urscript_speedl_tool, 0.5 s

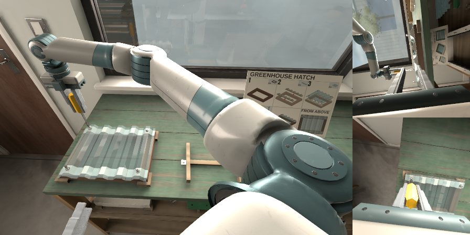R -412 461 527, 0 100 0, 100 0 -4, 28. L -293 575 169, 4 -1 100, 0 100 1, 40. Base. Head -45 44. Camera 642, 0 70 72, 100 0 0

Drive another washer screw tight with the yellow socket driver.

speedl(in_tool([-0.001, 0.000, 0.015, 0.00, 0.00, 0.00]), a=5) # right
rq_move(255) # right
speedl(in_tool([0.000, 0.000, 0.000, 0.00, 0.00, 0.00]), a=5) # left
rq_move(175) # left
set_base([0.000, 0.000, 0.000])
set_head([0.00, 0.00])
